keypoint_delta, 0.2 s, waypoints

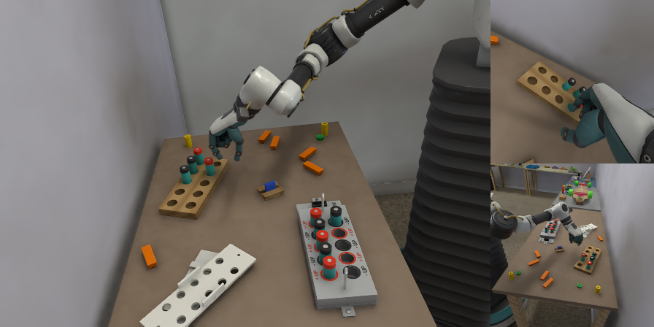R -102 557 892, 1 100 0, -96 1 28, 19, tips 15 23 125, 15 71 125, 6 43 74, -10 40 66, -21 39 60. Base. Camera 667, -6 55 83, 99 10 0

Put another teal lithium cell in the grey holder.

R462504533499500491496499508i500499500m500500500r500500500l500500500 B500500500
